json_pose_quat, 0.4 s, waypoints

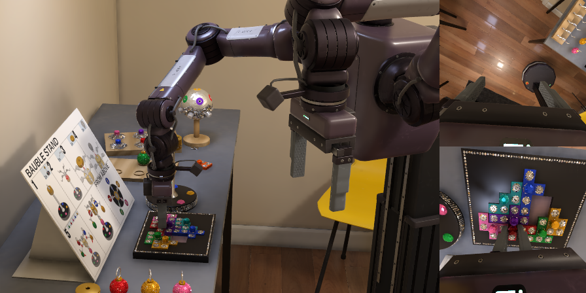R 445 -267 37, 0 0 -100, 28 96 0, 18. L 433 464 455, 0 0 -100, 0 -100 0, 110. Base. Camera 924 1308 899, -35 -86 -37, -93 36 2
{"right": {"position": [0.445, -0.267, 0.037], "rotation": [0.001, -0.140, -0.990, 0.000], "gripper": 0.018}, "left": {"position": [0.433, 0.464, 0.455], "rotation": [0.001, 1.000, 0.000, -0.001], "gripper": 0.110}, "base": [0.000, 0.000, 0.000]}

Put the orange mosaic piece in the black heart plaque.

{"right": {"position": [0.444, -0.267, 0.042], "rotation": [0.001, -0.136, -0.991, 0.002], "gripper": 0.026}}
